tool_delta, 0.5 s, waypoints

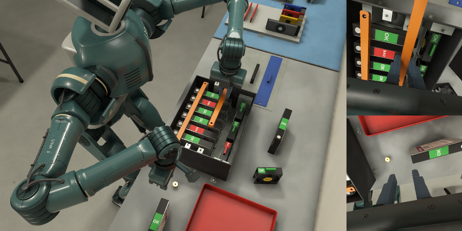R -25 825 367, 0 100 0, -39 0 -92, 32. L 176 851 706, 0 100 -1, 92 0 -40, 15. Base. Camera 1017, -1 81 58, 100 1 0

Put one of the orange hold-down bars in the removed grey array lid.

R500500500 L698513487500501500485 B500500500
